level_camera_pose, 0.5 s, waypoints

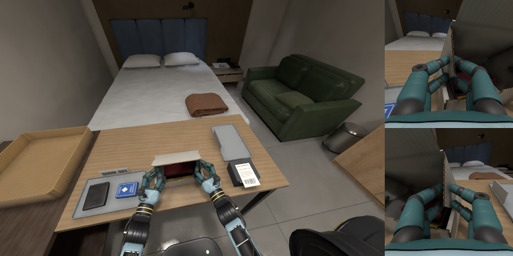R 37 557 311, -43 -2 90, 90 9 43, 7, tips 19 -14 131, 19 9 129, -19 11 130, -19 -13 132. L -165 559 274, 9 0 100, 99 -9 -9, 0, tips 19 8 131, 19 -4 130, -19 -5 128, -19 7 131. Base. Camera 1458, 0 70 71, 100 0 0
R509639328457498590590509543007t500500500i500500500m500500500r500500500 L459640319509500600599491491000t500500500i500500500m500500500r500500500 B500500500

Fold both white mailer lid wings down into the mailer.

R510639327457499590590509543036t500488500i500517502m500515500r500486500 L459640319509499600599491491000t500475484i499526483m500529480r500466475
